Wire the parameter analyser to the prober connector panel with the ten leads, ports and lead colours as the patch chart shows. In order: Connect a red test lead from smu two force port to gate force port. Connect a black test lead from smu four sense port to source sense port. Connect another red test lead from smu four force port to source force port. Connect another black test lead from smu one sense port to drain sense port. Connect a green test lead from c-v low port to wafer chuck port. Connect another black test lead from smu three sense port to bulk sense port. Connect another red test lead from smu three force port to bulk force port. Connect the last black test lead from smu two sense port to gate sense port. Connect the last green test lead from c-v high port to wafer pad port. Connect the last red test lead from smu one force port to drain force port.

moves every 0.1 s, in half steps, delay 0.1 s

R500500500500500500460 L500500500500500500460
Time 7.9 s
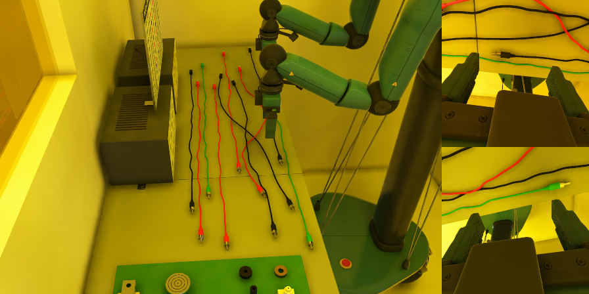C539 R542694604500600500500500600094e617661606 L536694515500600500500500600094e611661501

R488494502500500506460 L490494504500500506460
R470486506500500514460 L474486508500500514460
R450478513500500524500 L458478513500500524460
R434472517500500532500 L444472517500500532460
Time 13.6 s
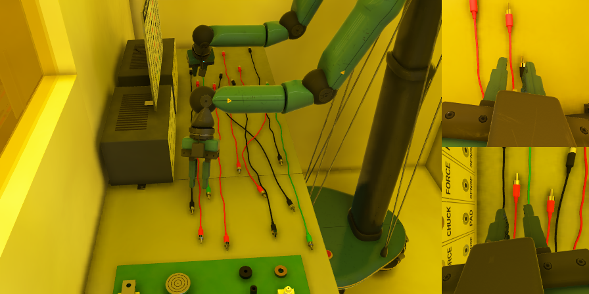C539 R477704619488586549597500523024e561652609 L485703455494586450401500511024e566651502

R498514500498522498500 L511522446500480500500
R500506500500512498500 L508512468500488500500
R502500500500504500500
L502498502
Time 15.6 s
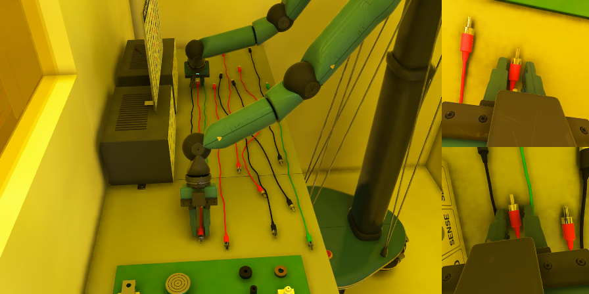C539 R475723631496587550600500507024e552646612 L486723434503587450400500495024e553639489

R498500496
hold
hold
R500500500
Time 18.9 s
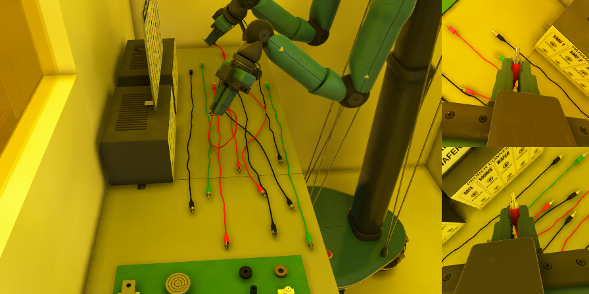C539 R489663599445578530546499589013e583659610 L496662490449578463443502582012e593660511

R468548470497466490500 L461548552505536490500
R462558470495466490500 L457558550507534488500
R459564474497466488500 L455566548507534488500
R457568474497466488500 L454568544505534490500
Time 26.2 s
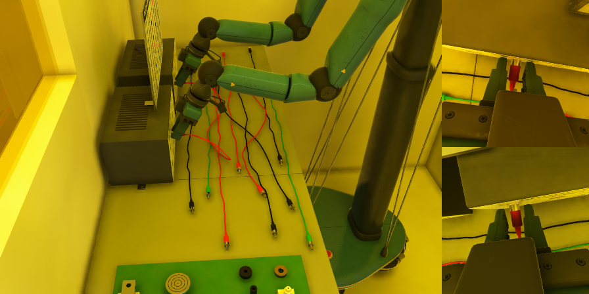C539 R460697587450586497493500600025e567654609 L465696509450587497494500600024e573654511

hold
hold
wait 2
R512486503 L512486501
R528474503500502500500 L526474501500498500500
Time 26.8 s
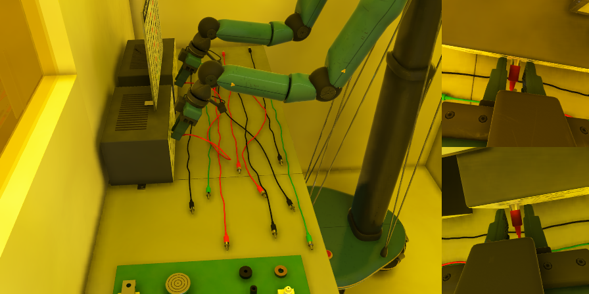C539 R460697587449586497493500600025e567654609 L465696509450587497494500600024e573654511

R548468503500512500500 L550468503500488500500
R564468507500524498500 L566468503500476500500
R557478517500532500500 L558480495500468500500
R539492526500534500500 L541494486500466500500
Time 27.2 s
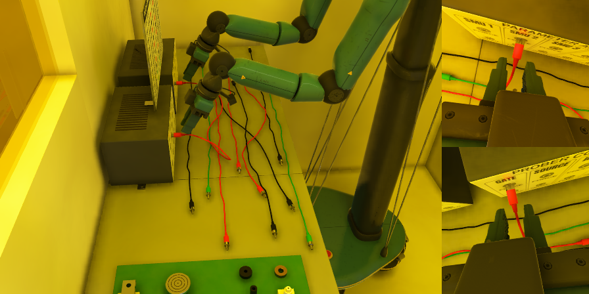C539 R470690588450587502503500600025e574657610 L474690509451587492484500599024e581657511

R518504535500536498500 L523504479500464500500
R506510542500536498500 L511510475500464500500
R497514548500536500500 L506514470500464500500
R497514552500536500500 L506514470500464500500
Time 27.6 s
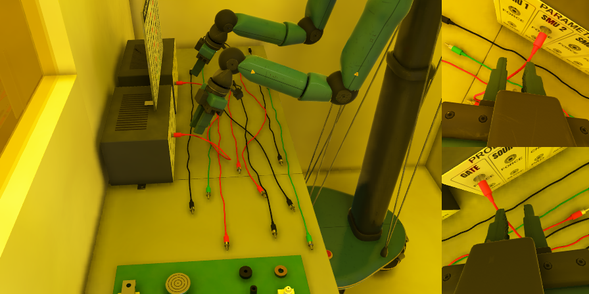C539 R476690594452587513526500596025e578658611 L481690506454586481461500592024e585658512

R497512552500534500500 L506512470500464500500
R497514552500534500500 L504512468500466500500
R497514550500536502500 L502514468500466500500
R495514550500536502500 L502516468500464498500
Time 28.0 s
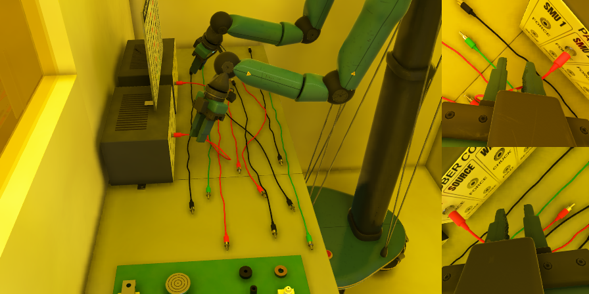C539 R475693607458587527554500584025e575657611 L482693498462587468435499576024e583658512

R495514550500534500500 L502514468498464498500
R495514550500534500500 L502514470498464500500
R497514550500536500500 L504514470500464500500
R499514550500536500500 L504514470500466500500
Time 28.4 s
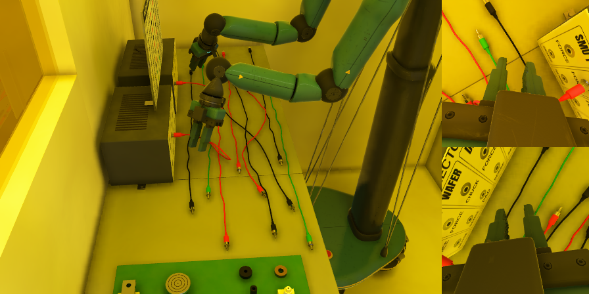C539 R474697618466586537575501566025e572656612 L482697491473587458417500555024e578656512

R499514550500534500500 L504514468500466500500
R497514550500534500500 L502514470500464500500
R495514550500536500500 L500514470500464500500
R493514550500536500500 L500516470500466500500
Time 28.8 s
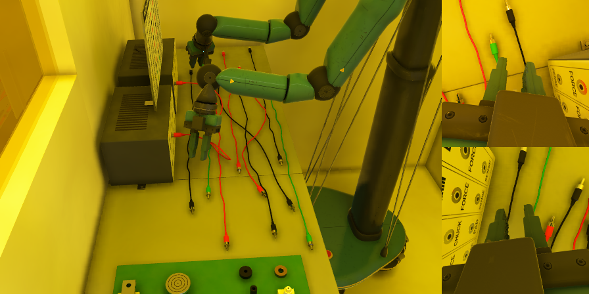C539 R474700630477587545590501543025e566654614 L483700484485587452405500530024e571654511

R489518550500534500500 L496516468500466500500
R485522551500534500500 L492516468500466500500
R480524547500530500500 L483514471500470500500
R476522539500522500500 L477514475500478500500
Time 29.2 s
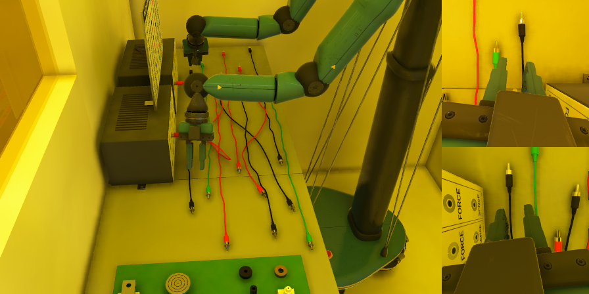C539 R471705641491587549599501517025e556649616 L482704477498587450400500504024e562649509

R483512521 L485508485500488500500
R494502506500502500500
hold
hold
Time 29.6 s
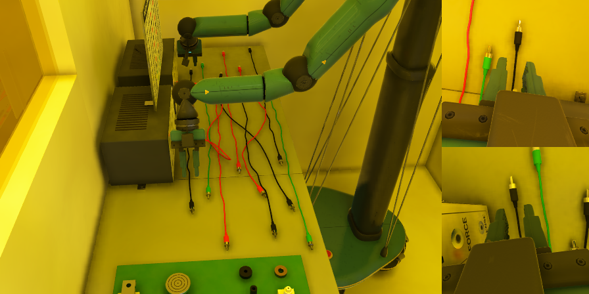C539 R467708647496587550600501507025e549645618 L478706473504587450400501493024e555644507

L502498500
hold
R498502500
hold
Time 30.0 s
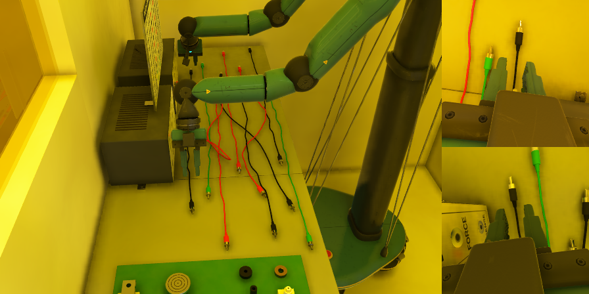C539 R468708646496587550600501507025e549645618 L479706473504587450400500493024e555644507

hold
hold
R499512510500500502500 L501512484500498500500
R497528522500500504500 L502530468500496500500
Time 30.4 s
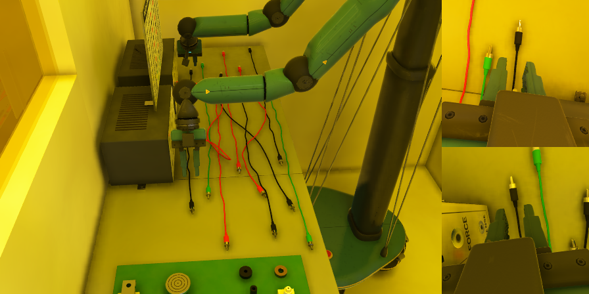C539 R467708646496587550600501507025e549645618 L479706473504587450400500493024e555644507

R494540532500500506500 L500544454500494502500
R494546536500498506500 L499550448500492502500
R497542528 L498548456500494500500
R499534516500500502500 L500540470
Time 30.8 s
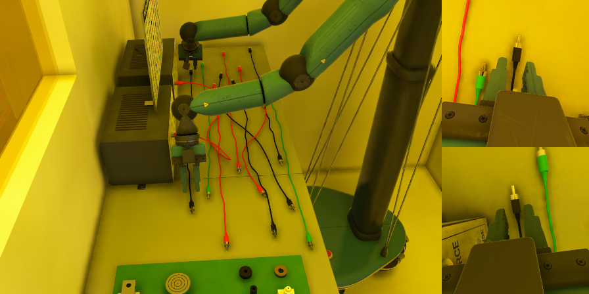C539 R466716653493587550600504507025e548644621 L479715464506587450401500488024e551640503

R499524510 L501530482
R502516506 L503518490
L502508498
R500500502
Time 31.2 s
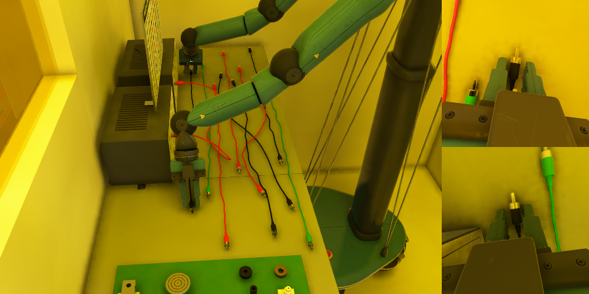C539 R466722656492586550600505507025e545641622 L479722459507587450401500487024e545635500

hold
hold
R500500500500500500482 L500500500500500500482
hold
hold
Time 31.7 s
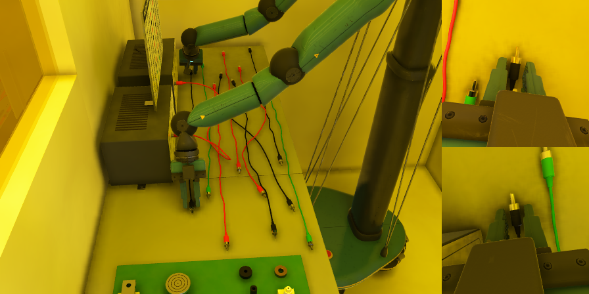C539 R466722656492586550600505507025e545641622 L479723459506587450401500487024e545634500

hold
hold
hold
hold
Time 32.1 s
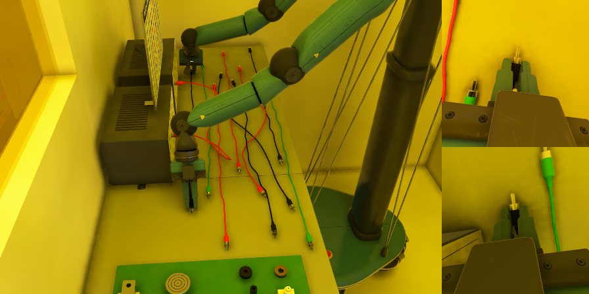C539 R466722656492586550600505507013e545641622 L479723459506587450401500487012e545634500

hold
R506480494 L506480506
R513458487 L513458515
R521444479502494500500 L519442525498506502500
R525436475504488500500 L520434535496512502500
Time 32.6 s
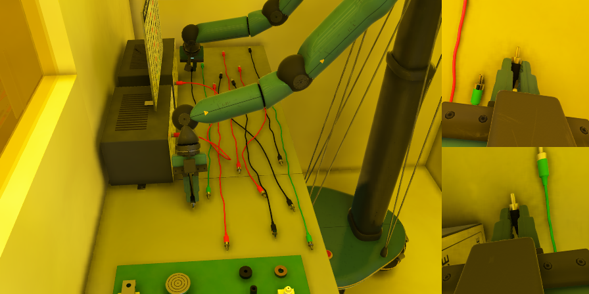C539 R467717654491586550600505508013e549645621 L480717461506587450401500488012e551640502

R528430469506480502500 L522428545496520500500
R526424463506472502500 L521424555494530502500
R526424461508468500500 L521424563492534502500
R526422459510466501500 L521422565490534501500
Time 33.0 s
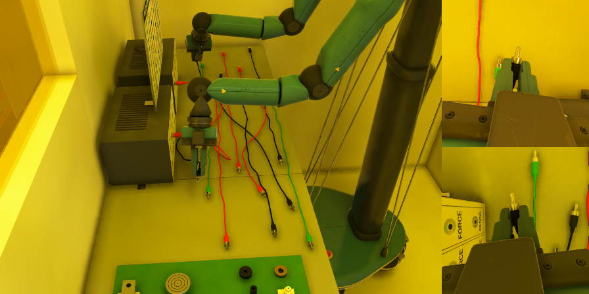C539 R473700646481584550596506526013e563653618 L485701472494585447400498507012e566651507

R528422457508466502500 L519422565492534502500
R528422457508468502500 L521422565492536502500
R526422457508468502500 L521422565492536502500
R526422455508466500500 L519422565492536504500
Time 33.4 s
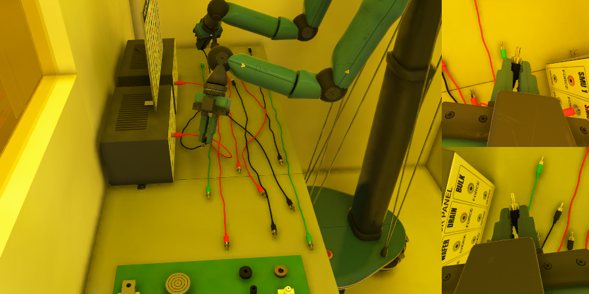C539 R479683637466581549586506550013e575657616 L489683487478581446406497534012e578656513

R526426455510466501500 L519422565492536504500
R524428457508466502500 L519424567492536502500
R522438457506466500500 L515436567494536500500
R516454457506466498500 L511448565494536500500
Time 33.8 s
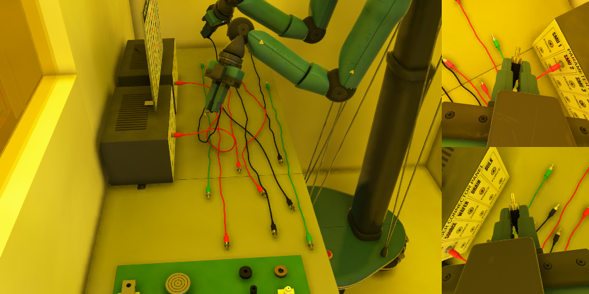C539 R485667627453577543570503571013e581659615 L494667502462577450419498558012e585658516

R508476456504466498500 L503470562496536500500
R500494460502466498500 L495494562498536498500
R492518460502464496500 L485518559500536496500
R486542461500466492500 L477542555502534494500
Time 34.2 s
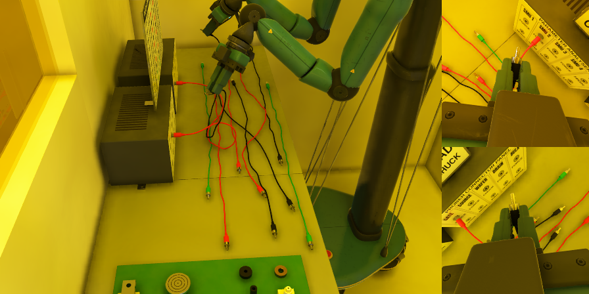C539 R486663618444577531549500587013e585660614 L494662516450577460438501579012e587659518

R478562463499468490500 L471562551504534492500
R472578464497468490500 L465580548505534490500
R470588466495468490500 L464590546507534488500
R468592468495468490500 L464592544507534488500
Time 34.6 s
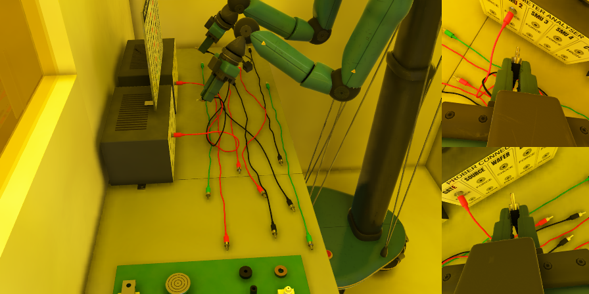C539 R481678609445582517525498597013e586660615 L487678527447581475460502592012e589659518

R468590470497470490500 L464590542507532490500
R467588472496472492500 L464588538504530492500
R465584478496476494500 L460586528504526494500
R463578488498482496500 L457580516504520496500
